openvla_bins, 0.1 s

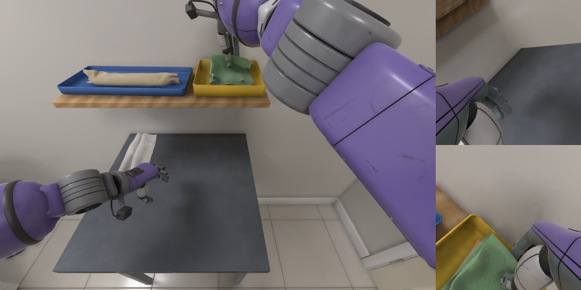R 35 -263 538, 18 69 70, 0 -71 70, 0, tips 15 43 122, 21 57 125, 4 57 124, -13 52 122. L -191 139 531, 6 62 78, -42 73 -54, 59, tips 15 -10 124, 21 -84 125, 4 -84 125, -13 -85 122. Base. Head 0 45. Camera 560, 0 -71 -70

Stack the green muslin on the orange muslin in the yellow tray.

128 128 128 130 128 128 18 127 118 130 128 134 130 128 132 130 128 132 128 128 128 128 128 128 128 159 128 128 128 128 128 128 128 128 128 128 128 128 128 128 128 128 128
